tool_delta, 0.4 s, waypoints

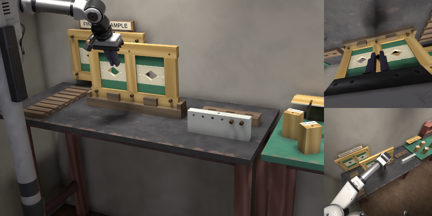R -196 400 1493, 18 91 37, -90 0 45, 11. Base. Camera 630, -2 37 93, 100 4 0

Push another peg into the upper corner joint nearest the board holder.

R455655474499501501489 B500500500
